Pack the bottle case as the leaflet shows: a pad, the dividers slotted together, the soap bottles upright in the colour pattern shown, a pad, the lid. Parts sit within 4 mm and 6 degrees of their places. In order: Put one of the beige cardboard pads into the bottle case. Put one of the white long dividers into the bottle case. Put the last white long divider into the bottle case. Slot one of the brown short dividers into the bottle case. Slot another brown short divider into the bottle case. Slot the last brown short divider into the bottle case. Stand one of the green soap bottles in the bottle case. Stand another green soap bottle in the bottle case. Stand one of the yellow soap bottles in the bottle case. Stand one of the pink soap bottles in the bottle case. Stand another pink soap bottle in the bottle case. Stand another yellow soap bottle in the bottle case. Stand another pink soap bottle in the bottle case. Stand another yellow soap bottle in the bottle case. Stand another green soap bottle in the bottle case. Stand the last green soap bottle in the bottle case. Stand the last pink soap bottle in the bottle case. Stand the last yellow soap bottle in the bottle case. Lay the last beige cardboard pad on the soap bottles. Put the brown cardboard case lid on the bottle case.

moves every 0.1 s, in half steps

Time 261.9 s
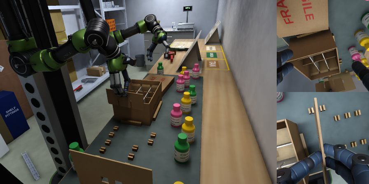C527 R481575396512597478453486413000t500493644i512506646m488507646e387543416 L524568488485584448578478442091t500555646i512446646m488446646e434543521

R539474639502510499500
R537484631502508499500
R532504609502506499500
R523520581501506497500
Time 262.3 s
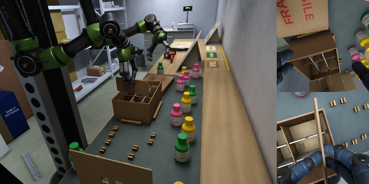C527 R489572421510597477447486416000t500493644i512506646m488507646e391543416 L524568488485584448578478442091t500555646i512446646m488446646e434543521

R510522547
hold
R498504505502500499500
hold
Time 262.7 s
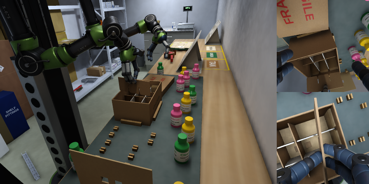C527 R490575425511597477446487417000t500493644i512506646m488507646e392543417 L524568488485584448578478442091t500555646i512446646m488446646e434543521

R499498498
R499500498 L498498504t500496500i500505500m500505500
R501508497 L502494524504494500500t500488500i500512500m500512500
R502520499501500502500 L505492550510486497500t500488500i500512500m500512500
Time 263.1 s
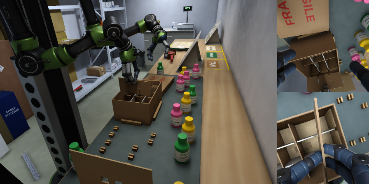C527 R490576425511597478446487417000t500493644i512506646m488507646e392543417 L524567490486584448579478443078t500548646i512453646m488453646e434543522

R500528500 L509500577516478496500t500488500i500512500m500512500
R500532500500494500500 L511510597520470495500t500488500i500512500m500512500
R498536501500484500500 L513518603525466495500t500488500i500512500m500512500
R497542499500474500500 L513522603527466494500t500488500i500512500m500512500
